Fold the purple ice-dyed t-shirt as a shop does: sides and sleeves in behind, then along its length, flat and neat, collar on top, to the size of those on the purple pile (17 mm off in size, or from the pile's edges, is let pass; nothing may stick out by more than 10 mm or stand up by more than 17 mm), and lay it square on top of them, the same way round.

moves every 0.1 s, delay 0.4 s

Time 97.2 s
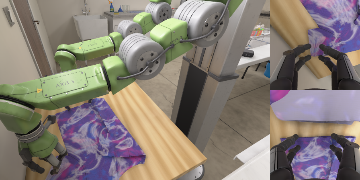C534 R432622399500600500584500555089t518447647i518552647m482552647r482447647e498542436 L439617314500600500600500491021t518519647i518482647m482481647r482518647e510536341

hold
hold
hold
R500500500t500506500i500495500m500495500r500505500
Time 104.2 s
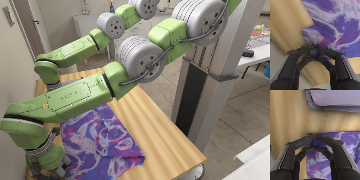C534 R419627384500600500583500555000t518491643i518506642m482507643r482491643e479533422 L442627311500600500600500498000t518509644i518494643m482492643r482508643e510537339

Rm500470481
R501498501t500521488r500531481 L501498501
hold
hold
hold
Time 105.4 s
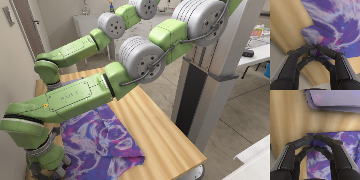C534 R419626384500600500583500555000t518491644i518505642m482507643r482491644e480533422 L443627311500600500600500498000t518509644i518494643m482492643r482508643e510537339

R504495503t500522488 L510487507500493500500
R505495503500499500500i500473483 L510487507500493500500
R504495503 L511487507500493500500
R504494503i500472483m500469481 L512487508500492500500
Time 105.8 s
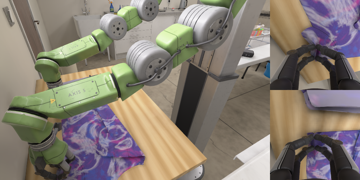C534 R420625385500600500583500555000t518491644i518505642m482507643r482491644e482535423 L446623313500600500600500506000t518509644i518494643m482492643r482508643e515540342

R505494503m500469480 L513487508500491500500
R505494503i500472482 L513486508500491500500
R505495503t500523487r500532480 L513486509500491499500
R505495503 L513487509500491499500
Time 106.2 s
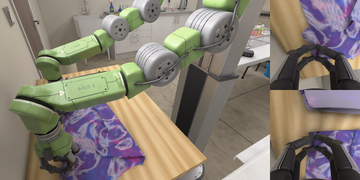C534 R421623385500600500583500556000t518491644i518505642m482507643r482491644e484536424 L450617316500600500599500517000t518509644i518494643m482492643r482508643e520542344

R505495504i500472482 L513488509500490500500
R505494504 L514488509500490500500
R505496504 L514489509501490500500
R505496503 L515490509501490500500
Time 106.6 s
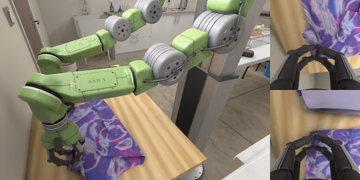C534 R423621386500600500583500556000t518491644i518505642m482507644r482491644e486537426 L455612319500600499596500529000t518509644i518494643m482492643r482508643e526543347

R505496503 L515491509500489499500
R505496503 L514493510500490499500
R506497503 L514494510500490500500
R505498503 L515497510500489500500
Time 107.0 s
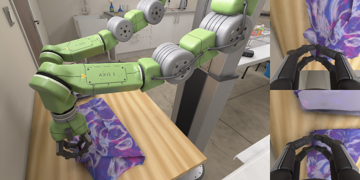C534 R425619388500600500583500556000t518491644i518505643m482507644r482491644e488538427 L460607323499600500590501543000t518509644i518494643m482492643r482508643e532544350

R505499504 L515500510500489500500
R505500504 L515503510500490500500
R506501504 L515505509500490500500
R505501503 L514506509501490499500
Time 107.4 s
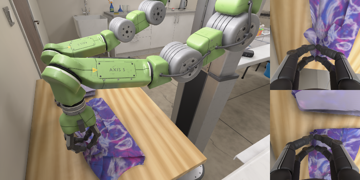C534 R426618389500600500583500556000t518491644i518505643m482507644r482491644e490539429 L466605326500600500583501556000t518509644i518494643m482492643r482508643e538544353

R505501503 L514507509501490499500
R504501503 L514508509500490500500
R505502503 L514509509500490500500
R505502503 L514509509500490500500
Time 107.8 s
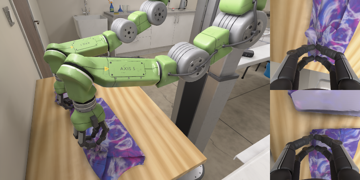C534 R428619390500600500583500556000t518491644i518505643m482507644r482491644e492540430 L472606330500600499574501568000t518509644i518494643m482492643r482508643e545545356

R505502503 L513509509500490500500
R504502503 L512510508500491500500
R504503503 L512510508500492500500
R504502502 L512510507500492500500
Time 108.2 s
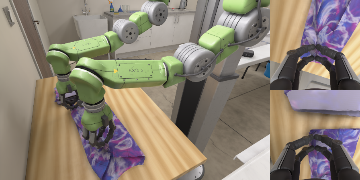C534 R430620391500600500583500556000t518491644i518505643m482507644r482491644e494541431 L477610334500600500563500578000t518509644i518494643m482492643r482508643e550546358

R504502502 L511510507500492500500
R504502502 L511510507500492500500e510506503
R504502503e502500501 L511510507500493500500
R504502503 L509509506500494500500
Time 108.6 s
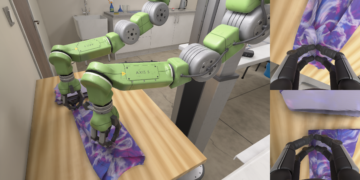C534 R431621392500600500583500556000t518491644i518505643m482507644r482491644e495542432 L482614337500600500553500585000t518509644i518494643m482492643r482508643e555547360

R503502502 L508508506500494500500
R503503502 L508508506500494500500
R502501502 L507506504500495501500
R502500501 L505504502
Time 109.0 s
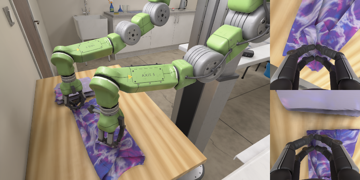C534 R432622393500600500583500556000t518491644i518505643m482507644r482491644e497543433 L486618340500600500543500590000t518509644i518494643m482492643r482508643e560549361

L503501501500499500500
hold
hold
hold
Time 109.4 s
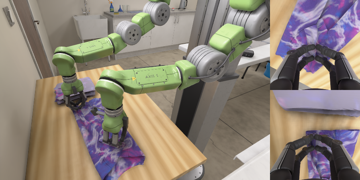C534 R433623393500600500583500556000t518491644i518505643m482507644r482491644e497543433 L489622342500600500536500593000t518509644i518494643m482492643r482508643e562549362

hold
L500500500
R500500500
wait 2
R501499501
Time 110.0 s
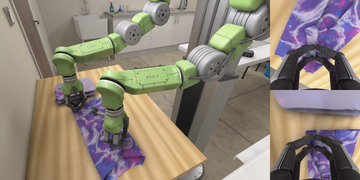C534 R433623393500600500583500556000t518491644i518505643m482507644r482491644e497543433 L489622342500600500536500593000t518509644i518494643m482492643r482508643e563549362

hold
hold
hold
hold
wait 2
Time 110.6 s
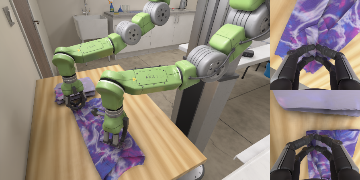C534 R433623393500600500583500556000t518491644i518505643m482507644r482491644e497543433 L489622342500600500536500593000t518509644i518494643m482492643r482508643e563549362

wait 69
R500500500
R499500500 L501500500
R498500500 L501501500
R497500499
R497500499
Rt500522487m500469480 L501500501t500480489i500528483m500530482r500470482
Rt500516492i500480489m500477487r500524487 Lt500486493i500520489m500522489r500478488
Rt500503499i500497499m500495498r500507498 Lt500498499i500504499m500506498r500494498
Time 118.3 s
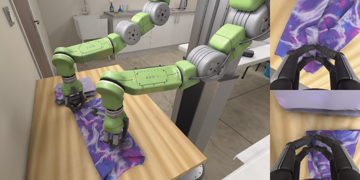C534 R433623393500600500583500556000t518491644i518505643m482507644r482491644e496543433 L489622342500600500536500593000t518509644i518494643m482492643r482508643e563549362

Rt500494502i500510504m500508503r500495503 Lt500506503i500492504m500494503r500506503
Rt500493502i500512504m500510503r500493503 Lt500507503i500490504m500492503r500509503
Rt500493502i500513504m500511503r500491502 Lt500508503i500488504m500490503r500510503
R500500500t500497501i500507502m500506501r500495501 Lt500504501i500494502m500494502r500505502
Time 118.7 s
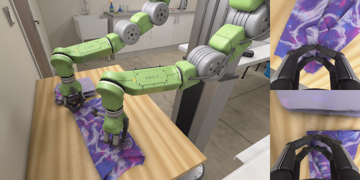C534 R432623392500600500583500556000t518491645i518505643m482507644r482491644e495543432 L489622342500600500536500593000t518509644i518494643m482492643r482508644e563549362

Ri500502500m500501500 Lt500501500i500498500m500498500r500501500
Rt500498500i500502500m500502500r500498500 Lt500501500i500498500m500498500r500502500
R502499501t500497500r500497500 L501500501t500502500
R503499502t500498500r500498500 L502500502i500498500r500502500
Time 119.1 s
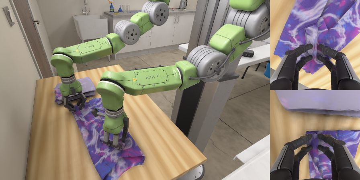C534 R432623393500600500583500556016t518484647i518516647m482516647r482484647e496543432 L489622342500600500536500593016t518516647i518484647m482484646r482516647e563549362

R503499503t500496500i500504500m500504500r500496500 L502499503t500504500i500495500m500496500r500504500
R503498503t500498500i500502500m500502500r500498500 L502498504t500502500i500498500m500498500r500502500
R504497502t500494500i500506500m500506500r500494500 L502497504t500506500i500494500m500494500r500506500
R504496502t500498500i500502500m500502500r500498500 L502496504t500501500i500498500m500498500r500502500
R504494502t500494500i500506500m500506500r500493500 L502494504t500506500i500493500m500493500r500507500
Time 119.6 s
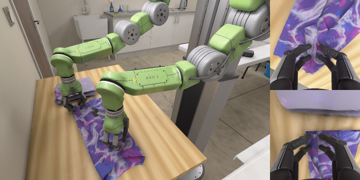C534 R432623393500600500583500556021t518481647i518518647m482519647r482482647e496543432 L489623342500600500536500593021t518518647i518482647m482482647r482518647e563549362

R503493502t500499500i500502500m500502500r500498500 L502493503t500501500i500498500m500498500r500502500
R502491502t500494500i500507500m500507500r500493500 L502491502t500507500i500493500m500493500r500507500
R502490502t500499500i500502500m500502500r500499500 L501490501t500501500i500499500m500499500r500501500
R502490501t500493500i500506500m500506500r500494500 L501490502t500506500i500494500m500494500r500506500
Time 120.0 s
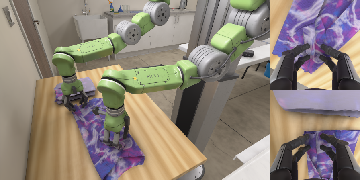C534 R433623393500600500583500556030t518477647i518523647m482523647r482477647e497543433 L490622343500600500536500593030t518523647i518478647m482477647r482523647e564549362

R502491501i500505500m500505500r500495500 L501491502t500505500i500495500m500495500r500505500
hold
R501497501
hold
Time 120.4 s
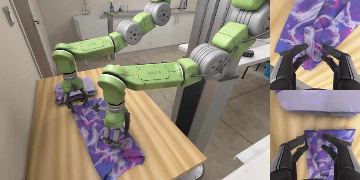C534 R434619394500600500583500556039t518472647i518528647m482528647r482472647e498543434 L490618344500600500536500593039t518528647i518472647m482472647r482528647e565548363

L501499500
hold
L500499501
L496497503
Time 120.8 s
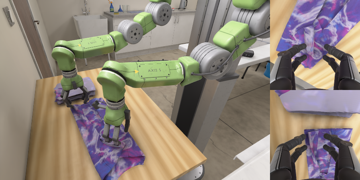C534 R434617394500600500583500556049t518468647i518532647m482532647r482468647e499542434 L490616345500600500536500593049t518533647i518468647m482468647r482532647e565547363

L490495506501500500500
L486494508502500499500
L484494509502500499500
L483494509503500499500
L482494509503500499500e480500497
